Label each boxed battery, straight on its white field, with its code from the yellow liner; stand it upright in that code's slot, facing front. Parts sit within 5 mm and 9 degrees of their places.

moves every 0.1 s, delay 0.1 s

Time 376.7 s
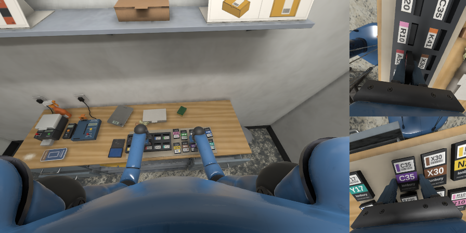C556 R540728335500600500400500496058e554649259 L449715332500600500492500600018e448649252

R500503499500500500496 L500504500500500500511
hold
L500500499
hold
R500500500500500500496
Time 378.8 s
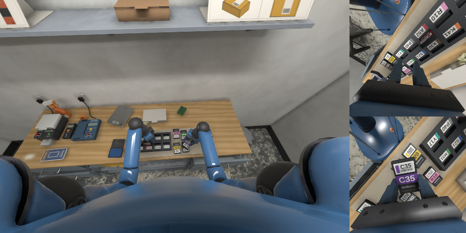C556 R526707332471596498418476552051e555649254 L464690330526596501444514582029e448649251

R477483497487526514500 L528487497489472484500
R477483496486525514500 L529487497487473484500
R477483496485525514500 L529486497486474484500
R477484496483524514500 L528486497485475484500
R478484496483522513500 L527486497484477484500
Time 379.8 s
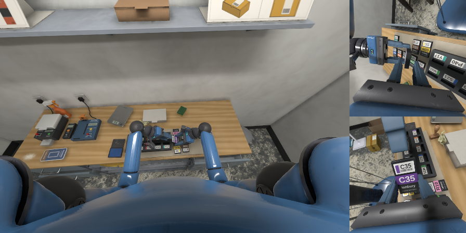C556 R504691329430571495493499600051e555649252 L492677328570572505429570497029e448649247

R500500500
hold
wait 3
R499499499 L499500499
hold
hold
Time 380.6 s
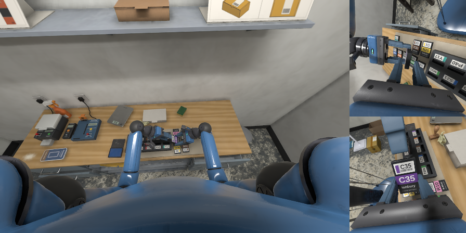C556 R504691329429570495494500600051e555649252 L492677328570571504429570496029e448649247

hold
L503502500
L507506500
L512511500
L516516500
L518518501500499500500
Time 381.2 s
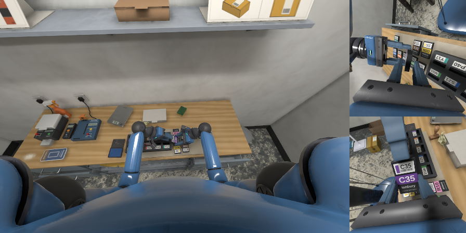C556 R503690328429570495494500600051e555649252 L495680328570571504429570496029e448649246

L517517501
L513512500
L508507500
L503503501
hold
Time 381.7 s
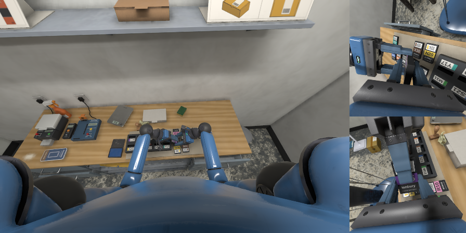C556 R503690328429570495494500600051e555649252 L502688328570571505429570495029e448649247

hold
L500499499500500500496
hold
L500500500
hold
L500500500500500500496
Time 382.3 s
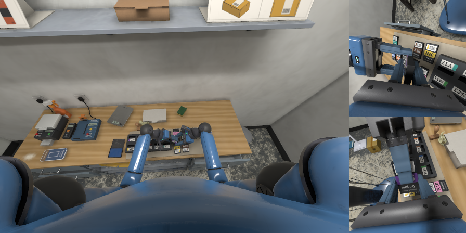C556 R503690328429570495494500600051e555649252 L503688328570571505429570495025e448649247

hold
L500500500500500500496
hold
R500500500 L501499499500500500496
hold
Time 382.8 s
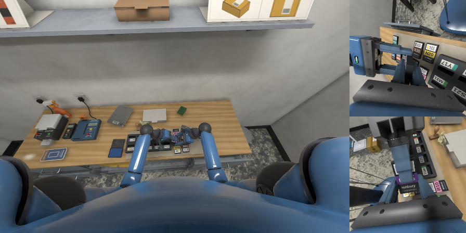C556 R504690328429570495494500600051e555649252 L503688328570571505429570495018e448649247

hold
L500500500
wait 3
R500500500500500499511
hold
R500500500500500500500
hold
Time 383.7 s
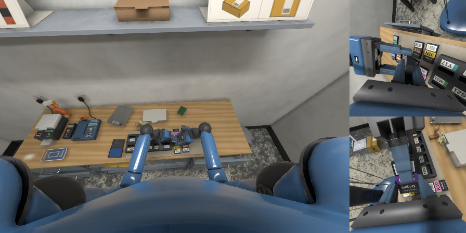C556 R504690328429571495494500600051e555649252 L503688328570571505429570495018e448649247

hold
hold
R502498500
R506494500
R513488501501499499496 L497497500
R522483503503498498500 L491492500501501500500
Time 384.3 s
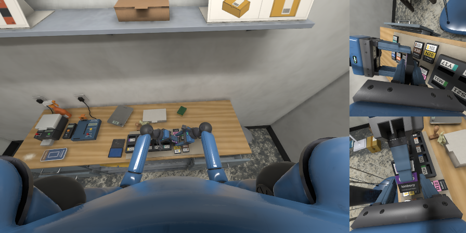C556 R504690329429571495494500600062e555649252 L503688328570571504429570495018e448649247

R526489508507492496500 L479492502505505503500
R523506513513484491500 L462496507511513509500
R519520517517480488500 L449500512515519514500
R517524519518478487500 L443502514516523516500
R516524519517476487500 L441503514516525517500
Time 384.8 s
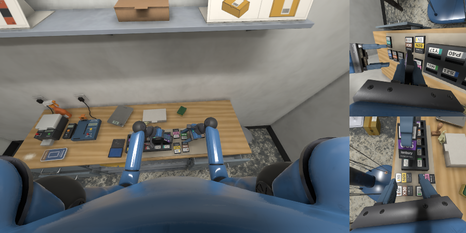C556 R517689334439579496472483595058e555649257 L487685331562578504422560518018e447649250

R516523518516475487500 L441503514515526517500
R518523517514475486500 L441502514514527517500
R518523517513475486500 L441501514512528516500
R517523518512474487500 L440502514510529517500
R517523518510473487500 L440502514508529517500
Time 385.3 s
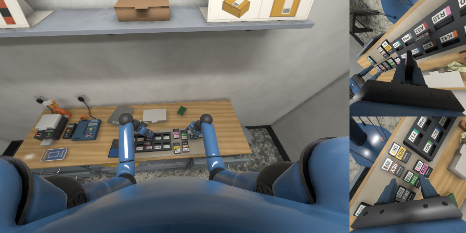C556 R526702344463593497427473563058e554648266 L454687338537593502432526568018e445648259

R517522518508472486500 L440501514507530516500
R517522518507472486500 L440501514505530516500
R517521518506473487500 L444504513503528516500
R517520516504474488500 L450509511502525515500
R513516512503479490500 L465518508501519513500
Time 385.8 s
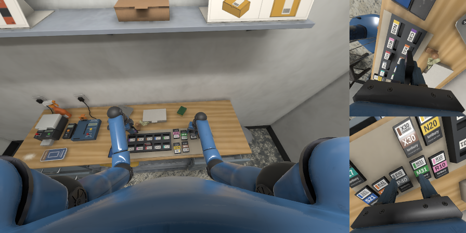C556 R535714353486599498403486518058e552646276 L425688344512599500470504595018e440646270

R509510508502486493500 L484528504500509511500
R505504505501492496500 L496533501500503508500
R502501502 L500534500500501506500
L501528500500500505500
L501519500500500504500
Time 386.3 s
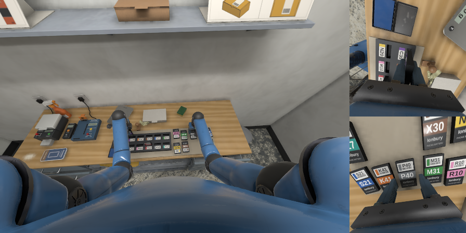C556 R540720359500600500401500489058e551644281 L413701347493600499492500600018e440645271

L501510500
L500504500
hold
hold
hold
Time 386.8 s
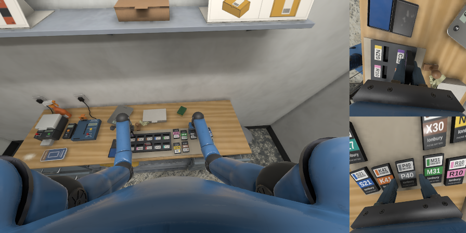C556 R540720359500600500401500489058e551644281 L413709347488599499492500600018e441645271

hold
R500502500 L500502500
R500506500 L500505501
R500510500 L500505501
R500512500500501500500 L501505501
R500510500 L502503500
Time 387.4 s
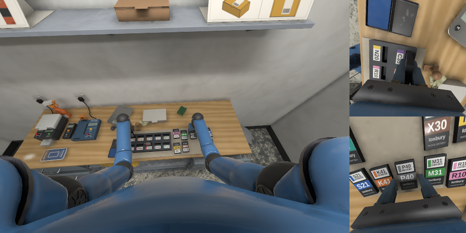C556 R540723359500600500401500489058e551644282 L413711348488599499492500600018e441645271

R500507500 L503501500
R500505500 L503501500501500499500
R500503500 L503501500501500498500
L500502499500500495500
L498503499500500493500
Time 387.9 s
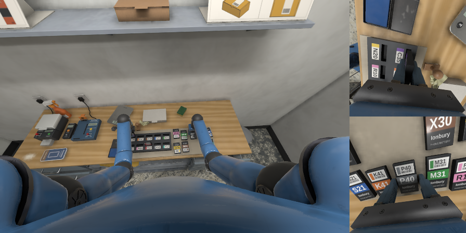C556 R540727359500600500401500490058e551644284 L414712348490600500492499600018e441645271

L497503500500500493500
L498501500501500495500
L499500500
hold
hold
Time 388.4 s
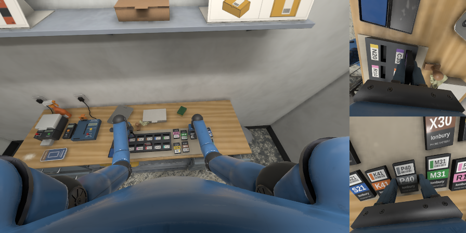C556 R540727359500600500401500490058e551644284 L413714348500600500492500600018e439645272

R500501499 L499501500
R500503500 L498504500
R500504500 L498507500
R500503500 L499508500
R500503500 L500506500
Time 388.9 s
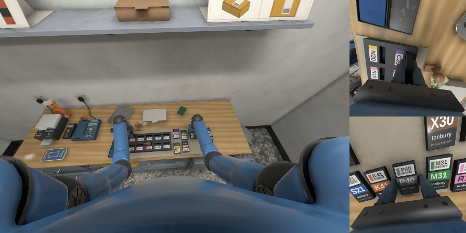C556 R540728359500600500401500490058e551643284 L413716348500600500492500600018e438645273

R500503500500500500496 L500504500500500500511
hold
hold
L500500499
R500500500500500500496
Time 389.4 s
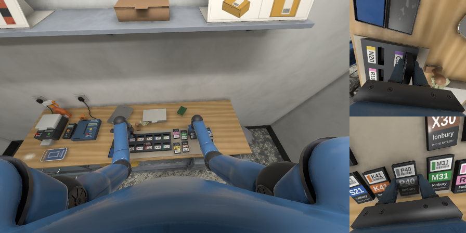C556 R540729359500600500401500490054e551643285 L413718348500600500492500600026e438644273

hold
R500500500500500500496
L500500500
R500499500 L500499500
R500495500 L500493500
R500488500 L500485500
R500479499 L500472500
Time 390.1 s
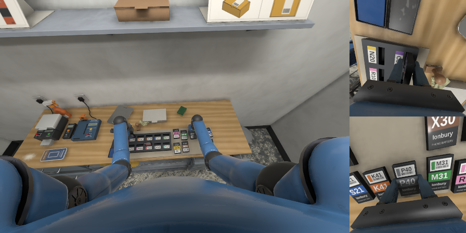C556 R540728359500600500401500490051e551643284 L413716348500600500492500600029e438645273

R498472497500503501500 L501461499500499499500
R491469492499511505500 L509458497500495497500
R484470487498519509500 L520461495499489495500
R479475483497525512500 L535471491498481490500
R476481481495528514500 L549482487497473486500
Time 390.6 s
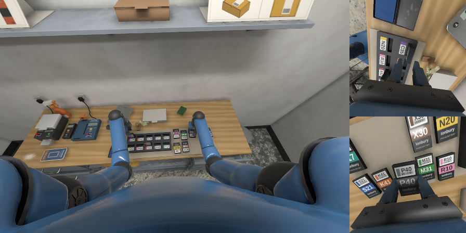C556 R536714356493600499400493506051e552646278 L417697347504600501483500599029e439645271

R476484481493529514500 L554487485496470484500
R476483481492529514500 L555487485494470484500
R475483480490528515500 L555487485492470483500
R475484480489528515500 L555487486491470483500
R476483481487527514500 L555487486489471483500
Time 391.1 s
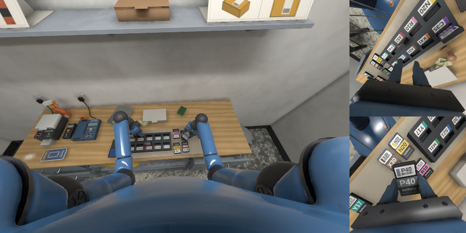C556 R523704345466594498423474558051e553648267 L445689340531595502437519576029e444648262

R476482481485526514500 L556487485487472483500
R476483480484526514500 L555487485485473483500
R477483480483525513500 L554486486484474482500
R477483482482523513500 L553486486484476483500
R479484484483520512500 L548487487484479485500
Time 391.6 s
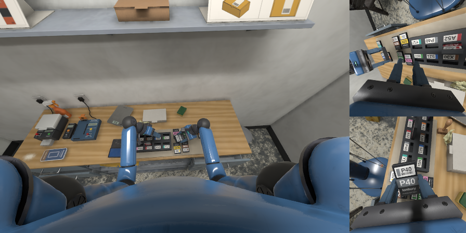C556 R509695334442581496469482593051e554649257 L475681332557582503421554527029e447649252

R485488487487514509500 L536490491487484488500
R491492492492509506500 L523494494491490492500
R496497497496504503500 L511497497496495495500
hold
hold
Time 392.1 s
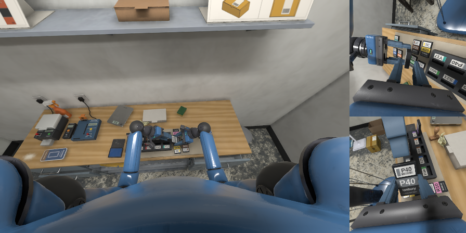C556 R502689328429571496494500600051e555649252 L492677328570571505429570496029e447649246

R500500500
L501500500
L504502500
L507506501
L511512501
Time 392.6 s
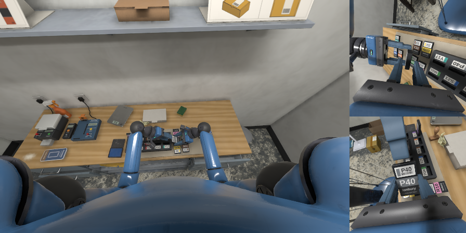C556 R502689328429571496493500600051e555649252 L493678328571571505430571496029e448649246

L516516501
L518518501
L517517501
L513513500
L508508500
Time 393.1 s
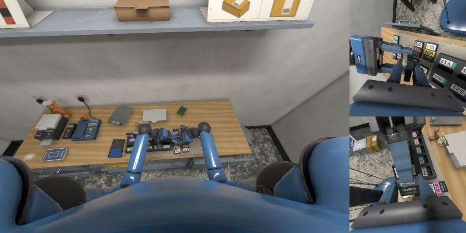C556 R502689328430571495493500600051e555649252 L502687328571571505430571496029e448649247

L504503500
L501501500
hold
L500499500500500500496
hold
hold
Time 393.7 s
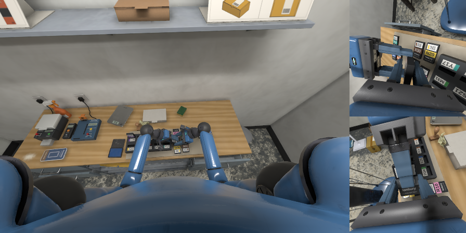C556 R502689328430571496493500600051e555649252 L503688329571571505430571496029e448649247

L500500499
L500500499500500500496
L500500500500500500496
L500500500500500500496
L500500500500500500496
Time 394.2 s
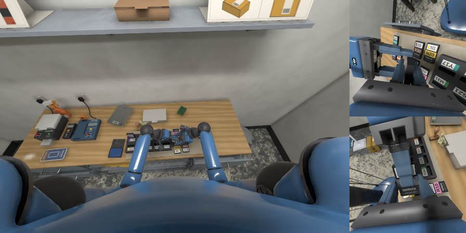C556 R502689328429571496493500600051e555649252 L503688329571571505430571496021e448649247

L500499500500500500496
hold
L500499500500500500496
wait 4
L501499500
hold
hold
R499500499499500500511
hold
L500499501
hold
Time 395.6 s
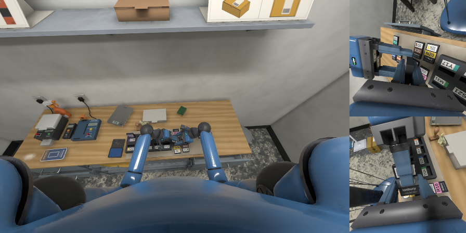C556 R502689328429570495494500600051e555649252 L503688328571571504429571495018e448649247

hold
hold
R501499500
R505495501
R510490501501500499496 L499499500
R520485503502498499500 L495495499501501501500
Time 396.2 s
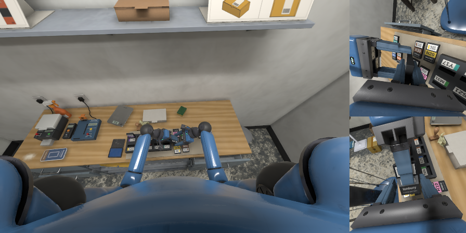C556 R504688329429571495493500600062e555649252 L503688329571571505430571495018e448649247

R530484505505495497500 L490492499502503502500
R536498512512488493497 L484495501508509507500
R538516517517480489500 L480498503514516512500
R538523520519476488500 L479501504515521514500
R538525521518475487500 L479502504515523515500
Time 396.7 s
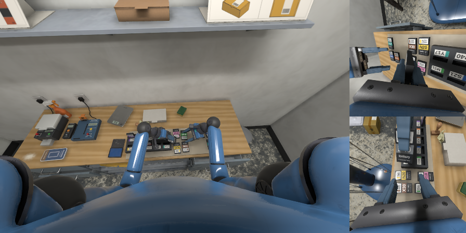C556 R521688335439579496470482594057e555649257 L495686329562579504422560519018e448649248

R539525521517474487500 L479502504515524516500
R539524521516473487500 L478502503514525516500
R538524520515472486500 L478501503512527515500
R538524520514472486500 L479501503510527515500
R539524520512471486500 L478501503509527516500
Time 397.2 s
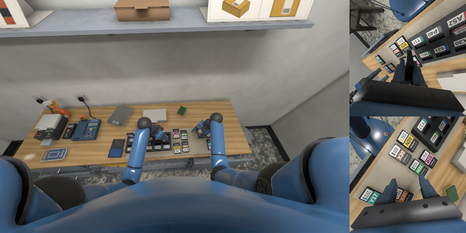C556 R543701346462592497424471558057e556648267 L483687331538593502431527567018e448649252

R539524521510471486500 L478501504508528516500
R538523521508471486500 L478501504506528515500
R538523520507470486500 L478503503504528515500
R537522519505471487500 L479509503502528515500
R534519517504474488500 L481516503501525515500
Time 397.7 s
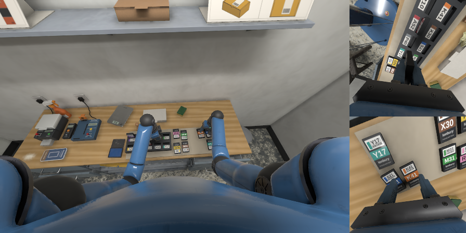C556 R562713357485599498401485509057e559645279 L472688333512599500467504594018e450649256

R525514513503480491500 L489524502500516512500
R515509508501487494500 L497531500500506508500
R507504504501494496500 L500533499500501506500
L500530499500500505500
L500521500500500504500
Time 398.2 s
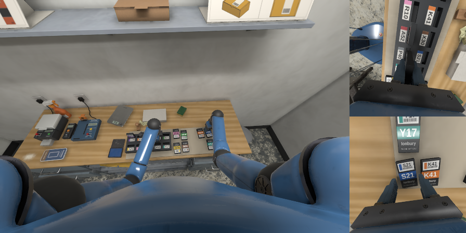C556 R574720363500600500403500476057e561643286 L467704334491600499492500600018e451648257

L500513500
L500506500
hold
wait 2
R500502500 L500502498
R500505500 L500505498
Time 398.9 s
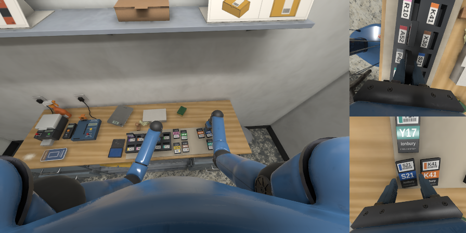C556 R573720363500600500403500476057e561643286 L467709334488599499492500600018e451648258

R501509500 L501506498
R501513500 L501505499
R500511501 L502504499
R500507501 L503502500
R500504500 L503501500
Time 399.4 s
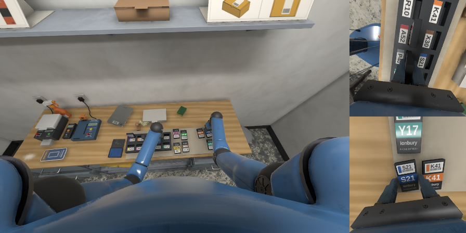C556 R574725363500600500403500476057e561642288 L467712333488599499492500600018e451648257

R500503499 L502501500500500498500
L500502500501500495500
L498502500501500493500
L498502500501500493500
L499502500501500495500
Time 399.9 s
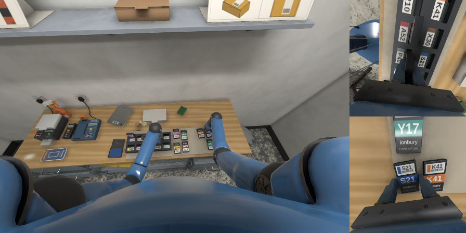C556 R574727363500600500403500476057e561642289 L468713333495600500492500600018e450649256

L499501500500500497500
L500500500
hold
hold
hold
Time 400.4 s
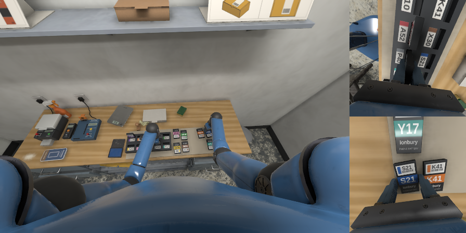C556 R574727363500600500403500476057e561642288 L467714333500600500492500600018e450649255

hold
L500500499
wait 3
R500501500 L500502500
R500502500 L499504500
R500503500 L498506499
R500504500 L498508499
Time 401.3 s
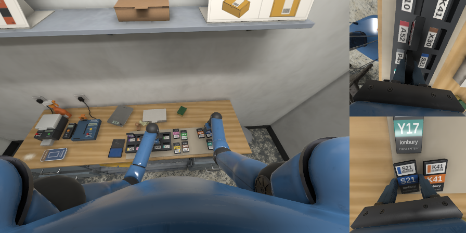C556 R574727363500600500403500476057e561642289 L467715333500600500492500600018e450649255

R500504500 L499507500
R500503500500500500496 L500504500500500500511
L500502500
hold
hold
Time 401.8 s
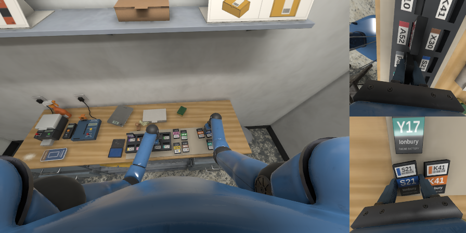C556 R574729363500600500403500476057e561641290 L467718333500600500492500600026e450649255

hold
hold
R500500500500500500496
hold
R500500500500500500496
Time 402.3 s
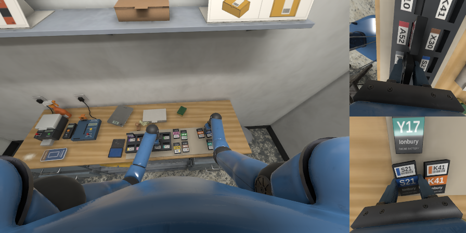C556 R574729363500600500403500476052e561641290 L467718333500600500492500600029e450649255

hold
R500499500 L500499500
R500495500 L500493500
R500489500 L500485500
R499481499500501501500 L500473499
R497473498500502501500 L501463499500499500500
R490470494499507503500 L504459498500494497500
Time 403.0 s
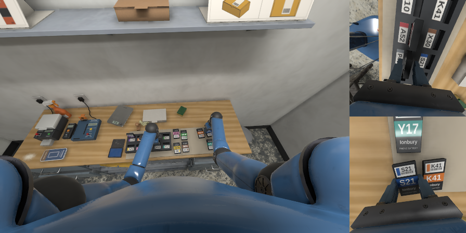C556 R573725363500600500403500477051e561642287 L467711333500600500492500600029e449649254

R480472490499514506500 L508461498499486493500
R469477485498522510500 L512470497498478489500
R461482481496527512500 L516480497498473486500
R458485480494528513500 L517486496496471485500
R457485480493528513500 L517487496494471484500
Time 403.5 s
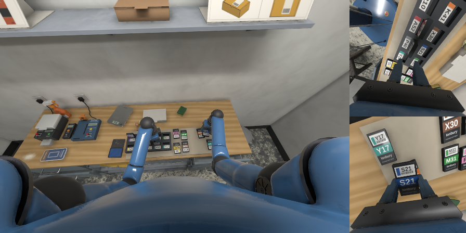C556 R561711357486599499401486509051e558646278 L472693332515599501462505592029e449649253

R458485480492528513500 L517487497492471484500
R458485481491528513500 L517487497491472484500
R458485481489528513500 L517487496489473484500
R458485480487527513500 L517487496487473484500
R458485480486526513500 L517486496486474484500
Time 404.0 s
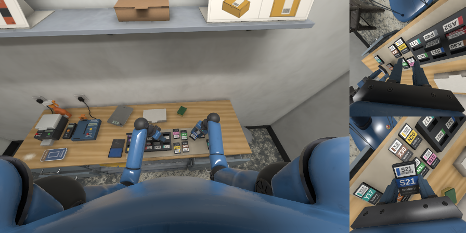C556 R537702346462593497426472560051e556648267 L481686330543590502425534557029e448649250

R458484480485526513500 L516486496485475484500
R458484480484525513500 L515487496484477485500
R459484481483524513500 L514488497484480486500
R461485482483522512500 L511490498488485490500
R464486484484520511500 L507494499492491494500
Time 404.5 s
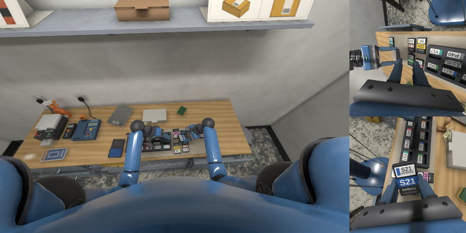C556 R515694334440580496470483594051e555649257 L490679328566575504425566507029e448649247

R474490488487515509500 L503497499496496496500
R484494493491509506500
R492497496
hold
hold
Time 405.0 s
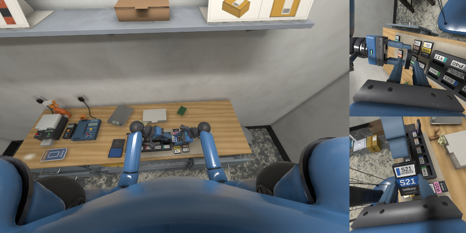C556 R502689328430571495493500600051e555649252 L492677328571571504430571495029e448649246

hold
hold
L503503500
L506506500
L512511500
L516516500
